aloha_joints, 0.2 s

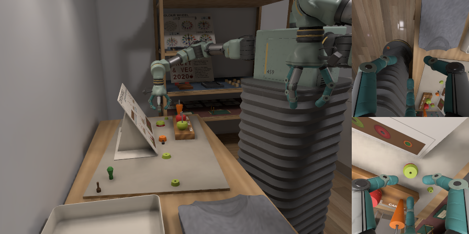R joints 85 89 -104 89 -113 83 -85, 342 -614 911, 1 0 -100, -49 -87 -1, 57, tips 0 -36 138, 31 18 138, -32 18 138. L joints 96 58 -69 131 -121 136 36, 347 260 1141, 0 0 -100, 98 17 0, 66, tips 0 41 146, 36 -21 146, -35 -20 146. Torso joints 427. Base. Camera 948 644 1306, -47 -83 -30, -87 50 -3
[1.682, 1.008, -1.209, 2.289, -2.113, 2.378, 0.624, 0.46, 0.000, 0.041, 0.146, 0.036, -0.021, 0.146, -0.035, -0.020, 0.146, 1.482, 1.552, -1.823, 1.546, -1.977, 1.447, -1.487, 0.40, 0.000, -0.036, 0.138, 0.031, 0.018, 0.138, -0.032, 0.018, 0.138, 0.427, 0.000, 0.000, 0.000]

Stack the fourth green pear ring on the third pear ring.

[1.682, 1.008, -1.208, 2.290, -2.113, 2.378, 0.625, 0.46, 0.000, 0.041, 0.146, 0.035, -0.021, 0.146, -0.035, -0.020, 0.146, 1.482, 1.552, -1.823, 1.546, -1.978, 1.448, -1.487, 0.44, 0.000, -0.044, 0.142, 0.038, 0.022, 0.142, -0.037, 0.022, 0.142, 0.427, 0.000, 0.000, 0.000]
